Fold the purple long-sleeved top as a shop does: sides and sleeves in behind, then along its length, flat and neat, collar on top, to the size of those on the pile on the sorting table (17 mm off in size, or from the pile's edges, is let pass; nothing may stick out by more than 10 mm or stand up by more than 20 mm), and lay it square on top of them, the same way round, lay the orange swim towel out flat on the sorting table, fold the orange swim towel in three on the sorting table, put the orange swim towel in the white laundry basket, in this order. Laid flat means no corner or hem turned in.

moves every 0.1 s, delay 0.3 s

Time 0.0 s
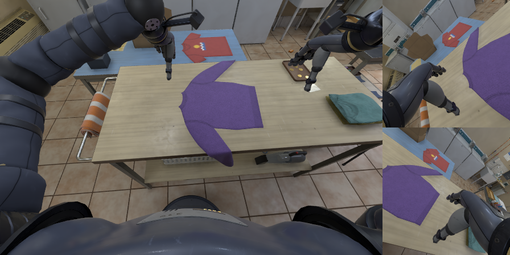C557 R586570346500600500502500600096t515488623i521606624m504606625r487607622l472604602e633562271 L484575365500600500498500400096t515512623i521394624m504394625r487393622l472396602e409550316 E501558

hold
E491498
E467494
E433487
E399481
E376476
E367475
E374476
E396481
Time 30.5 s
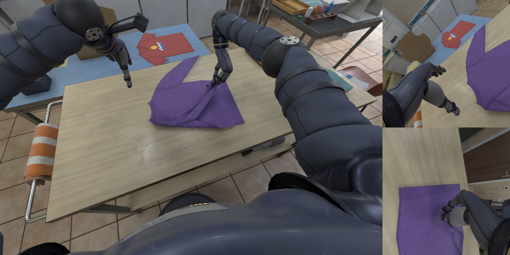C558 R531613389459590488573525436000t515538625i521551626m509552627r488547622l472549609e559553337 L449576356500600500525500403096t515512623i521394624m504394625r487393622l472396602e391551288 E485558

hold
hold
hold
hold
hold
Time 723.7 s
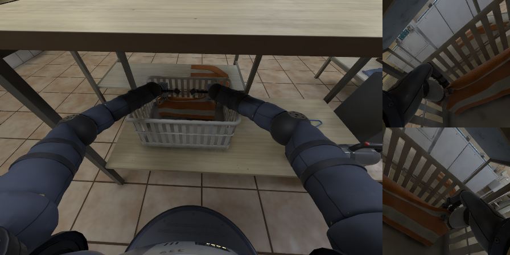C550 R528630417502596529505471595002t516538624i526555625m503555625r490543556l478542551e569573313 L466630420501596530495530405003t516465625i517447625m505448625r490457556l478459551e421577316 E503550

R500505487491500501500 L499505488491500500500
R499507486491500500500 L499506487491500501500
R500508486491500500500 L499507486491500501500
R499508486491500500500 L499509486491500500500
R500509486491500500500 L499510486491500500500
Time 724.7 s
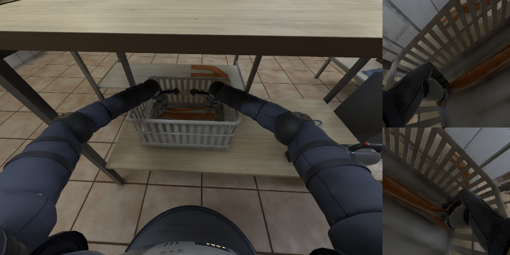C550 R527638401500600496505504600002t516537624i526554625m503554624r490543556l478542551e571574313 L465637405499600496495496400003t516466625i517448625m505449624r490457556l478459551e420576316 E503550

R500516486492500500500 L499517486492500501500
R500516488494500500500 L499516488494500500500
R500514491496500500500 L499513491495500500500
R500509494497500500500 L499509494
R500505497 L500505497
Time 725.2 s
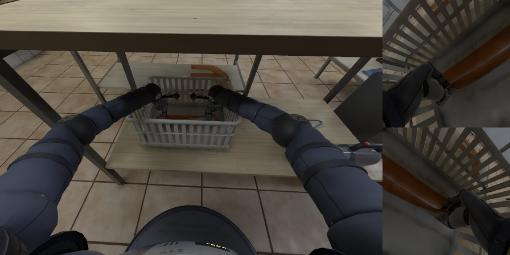C550 R527645393500598480505520598002t516537624i526554625m503554624r490543556l478542551e570576313 L465645396498598480495480402002t516466625i517448624m505449624r490457556l478459551e421578315 E503550

R501502499499500500500 L500502499499499500500
hold
R500499500
Lt503463482i503515493
R500498499t502522490i496494497m502494496r500499502l500499501 L500498499500501500500t502475489i504508496m501505496r500501502l500501501
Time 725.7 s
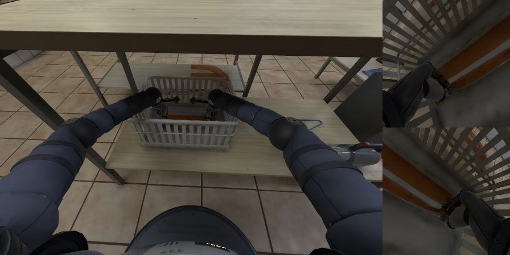C550 R526650390499597476505524597002t516537624i526554625m503554624r490543556l478542551e569578312 L465650393499597475495475403002t516466625i517448624m505449624r490457556l478459551e421580315 E503550

R500497498500500501500t500496499i498511501m503512501r500498507l500499503 L500497498t499500498i505490501m502485501r500502506l501501503
R500495497t499478500i500520501m502520501r500498506l501497506 L500495497t497518499i503474501m501473501l501502507
R500495496t499474500i500524500m502523501l501498507 L500494496501500500500t497522500m500475501r500501508e494495501
R499494496i499518499m501518500r500500502 L500494496t498521500i501479499m500482500
R499494496t500492500i499508499m500508500r500500502 L500494496t499509500i500492500m500494500r500501503l500500502
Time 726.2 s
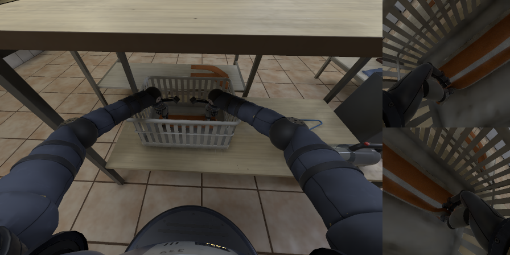C550 R526649390499597476505524597005t516537624i525558625m505557624r490541558l478541552e570578312 L465649393498597475494475403006t518466625i522446625m506445624r490458558l478459552e421580314 E503550

R500494496t500499500r500500502l500500501 L500494497t500501500i500497500r500500501l500500502
R500494496r500500502 L500494497i500501500
R500493497r500500502 L500494497
R499493498 L500493498
R500493499501500500500 L500493499
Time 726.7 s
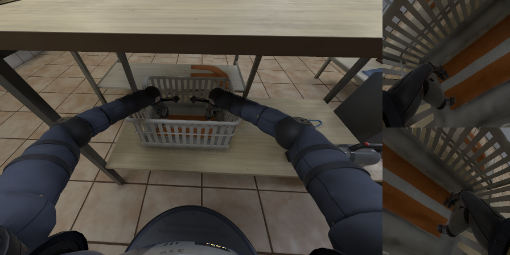C550 R526647388499597476505524597054t515512624i524581625m506581625r490541563l479539559e573577312 L464647391498597476494476403055t515488624i524418625m506419625r490460566l479461559e417578314 E503550

R500493499 L500494499501500500500
R500493499501500500500 L500494498
R499493498501500500500 L500493498501500500500
R500493499501500500500 L500493499501500500500
R501494499501500500500 L500493499501500500500
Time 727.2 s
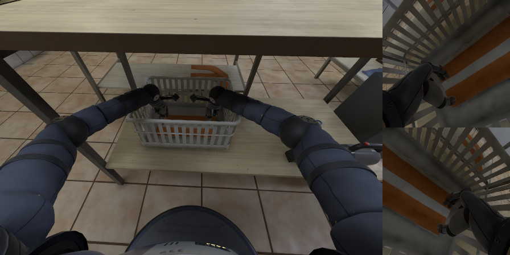C550 R526643387499597477505523597052t515513624i524581625m506581625r490541566l479539559e576576312 L464643390498597477494477403052t515487624i524420625m506419625r490460566l479461560e415577314 E503550

R501495500501500500500 L500495500501500500500
R500496500 L500496500501500500500
hold
hold
hold
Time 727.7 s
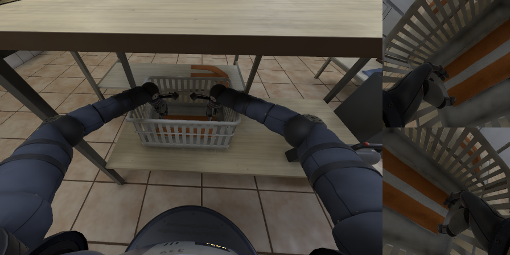C550 R526640386499598479505521598052t515513624i524581625m506581625r490541566l479539559e578574311 L464640389499598479494479402052t515487624i524420625m506419625r490460566l479461560e413576313 E503550

hold
hold
hold
L500501500
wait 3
R500492502503500500500t500491500i500508500m500508500 L501491502503500500500t500509500i500492500m500492500
R501482504506500500500t500483500i500517500m500517500 L501482504505500500500t500517500i500484500m500483500
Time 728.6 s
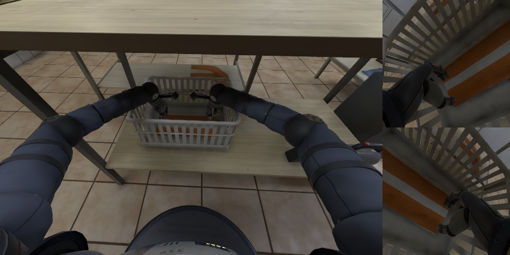C550 R526639386499598479505521598052t515513624i524581625m506581625r490541566l479539559e578574311 L464640389499598479495479402052t515487624i524420625m506419625r490460566l479461560e413576313 E503550

R502472506509500499500t501479500i500523500m500524501 L501472506508500499500t500523499i500477500m500477500
R502467508510500499500t500482498m500518500e513484500 L502467508510500499500t500518498i500483499m500482500
R501465507511500499500e513483500 L503464507511500499500
R502464506512500499500 L502465506511500500500
R503464505513500500500t500499500i500502499 L503464505513500500500i500499500e490488498
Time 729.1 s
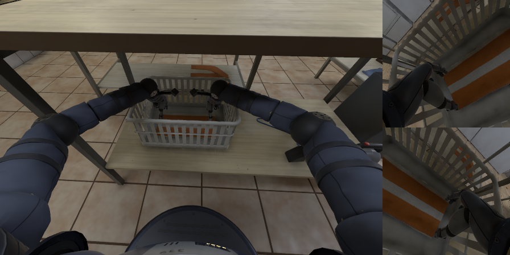C550 R527631389499599488505512599093t515494625i524603625m506601626r490541566l479539559e581572311 L465631392499599488494488401092t515507624i524399625m507399626r490460566l479461560e411574313 E503550

R506464504514500500500 L505465504514500499500e489488497
R508464503515500499500 L507465503515500499500
R509465501515500499500 L508465502515500499500
R510466500515500499500 L509465500515500499500
R512466498515500499500 L509465498515500499500
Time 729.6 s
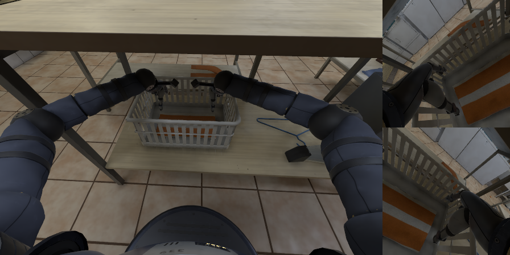C550 R529612392500599513505487599096t515487623i524602625m506606625r490541566l479539559e589564310 L467612396500599512494512401096t515512623i524394624m507394626r490460566l479461560e405568311 E503550

R512467496515500499500e519491491 L509466496515500499500
R513468494515500500500e521491489 L510467494516500499500
R514469491516500500500 L511468492516500499500
R515470490515500499500 L511470490515500499500
R513476491512500499500 L509476491512500500500e498498499
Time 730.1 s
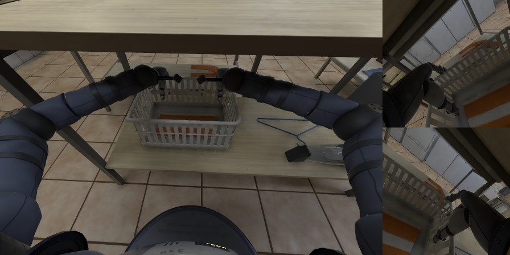C550 R534593392502592540505460592096t515488623i524602626m506606625r490541566l479539559e599560306 L472593396502592539495539408096t515512623i524395624m507394626r490460566l479461560e402566310 E503550

R510484493508500499500 L506484493509500500500e499497500
R505493496504500500500 L503492497505500500500
L501498499
hold
hold
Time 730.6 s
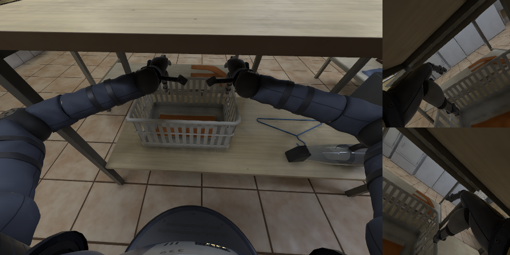C550 R541580389503581559504441581096t515488623i524602626m506606625r490541566l479539559e609558300 L476580392503581559496559419096t515512623i524395624m507394626r490460566l479461560e401565309 E503550

B498500500
B491500500
B480500501
B470500505
B460499509
B452499510
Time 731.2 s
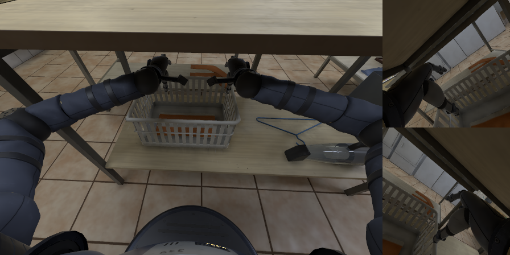C550 R541580389503581559504441581096t515488623i524602626m506606625r490541566l479539559e609559299 L476580392503581559496559419096t515512623i524395624m507394626r490460566l479461560e401565309 E503550

B445499508
B439498506
B434498506
B432498504
B431498502
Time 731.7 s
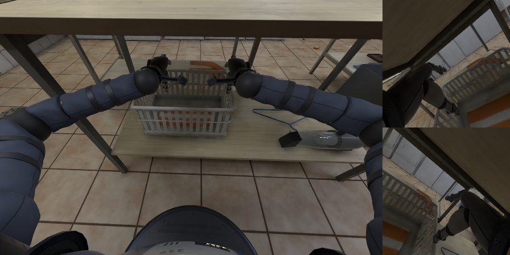C550 R541580389503581559504441581096t515488623i524602626m506606625r490541566l479539559e609559299 L476580392503581559495559419096t515512623i524395624m507394626r490460566l479461560e400565309 E503550

B431498501
B434498500
B438498499
B444499497
B450499496
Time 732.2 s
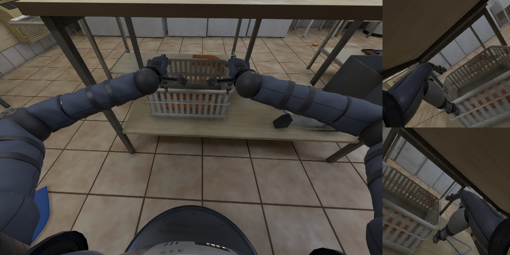C550 R541580389503581559504441581096t515488623i524602626m506606625r490541566l479539559e609559299 L476580392503581559495559419096t515512623i524395624m507394626r490460566l479461560e400565309 E503550

B459499497
B468499499
B478499498
B489499497
hold
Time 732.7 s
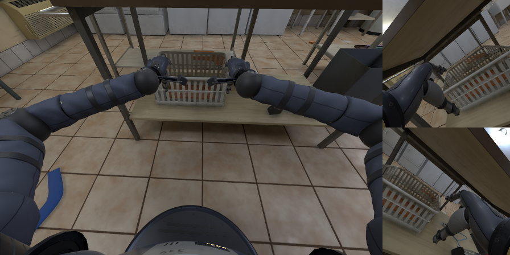C550 R541580389503581559504441581096t515488623i524602626m506606625r490541566l479539559e609559298 L476580392503581559495559419096t515512623i524395624m507394626r490460566l479461560e400565307 E503550

hold
hold
hold
hold
hold
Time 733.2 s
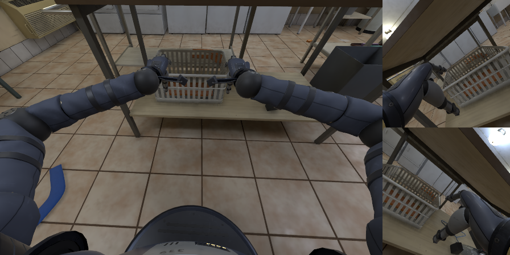C550 R541580389503581559504441581096t515488623i524602626m506606625r490541566l479539559e609559299 L476580392503581559495559419096t515512623i524395624m507394626r490460566l479461560e400565309 E503550

hold
hold
B500500500
hold
hold
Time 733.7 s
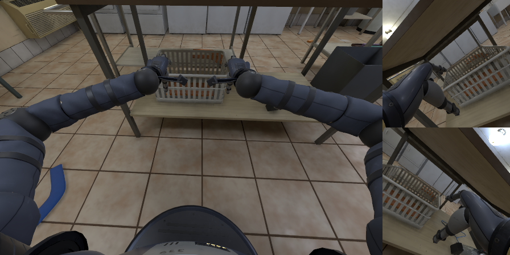C550 R541580389503581559504441581096t515488623i524602626m506606625r490541566l479539559e609559299 L476580392503581559495559419096t515512623i524395624m507394626r490460566l479461560e400565309 E503550

hold
hold
hold
hold
hold
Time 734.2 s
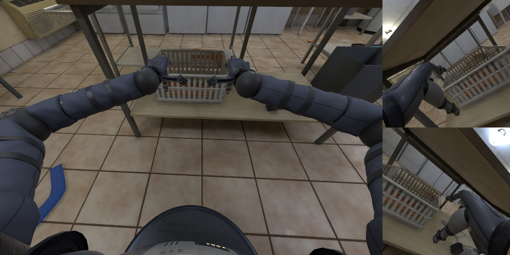C550 R541580389503581559504441581096t515488623i524602626m506606625r490541566l479539559e609559299 L476580392503581559495559419096t515512623i524395624m507394626r490460566l479461560e401565309 E503550

hold
hold
hold
hold
hold
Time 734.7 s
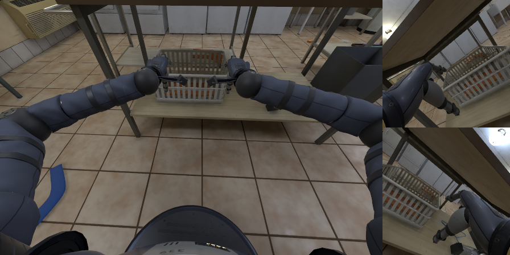C550 R541580389503581559504441581096t515488623i524602626m506606625r490541566l479539559e609559299 L476580392503581559495559419096t515512623i524395624m507394626r490460566l479461560e401565309 E503550

done
